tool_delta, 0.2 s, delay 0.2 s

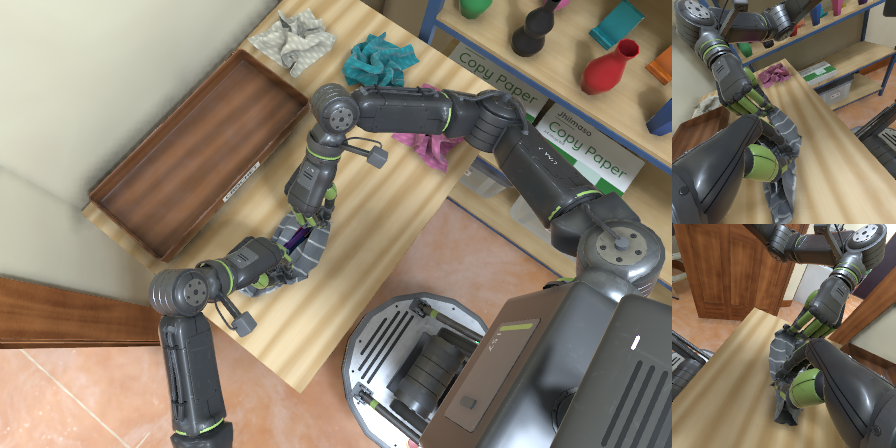R -14 832 229, 21 96 -20, -66 -2 -75, 0, tips 16 42 122, 20 55 125, 4 54 124, -13 51 122, -27 53 110. L -94 834 117, 25 95 -15, -59 3 -81, 0, tips 16 -45 122, 21 -58 125, 4 -55 124, -13 -51 122, -28 -53 110. Base. Camera 933, 1 97 25, 100 -1 0

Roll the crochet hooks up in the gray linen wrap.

R495500493501506500500t500507497i500494498m500499499r500501500l500500500 L494500492500506500500t500493498i499508497m500502499r500500500l500500500 B500500500
